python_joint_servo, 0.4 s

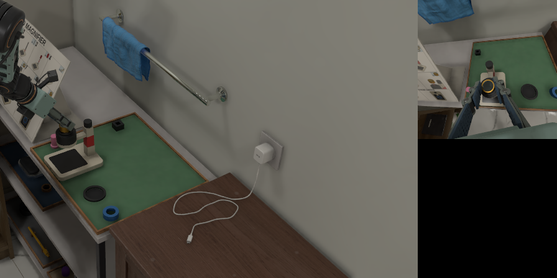R joints 11 29 52 131 76 -37 116, 487 229 921, 60 9 -80, 15 -99 1, 32. Torso joints 328. Base. Camera -187 -983 1933, 58 54 -61, 73 -68 9
arm.servo_j([0.187, 0.505, 0.916, 2.289, 1.331, -0.641, 2.018])
arm.gripper.move(0.032)
torso.move(0.328)
base.move(0.000, 0.000, 0.000)

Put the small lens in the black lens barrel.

arm.servo_j([0.177, 0.528, 0.906, 2.292, 1.294, -0.656, 2.048])
arm.gripper.move(0.027)
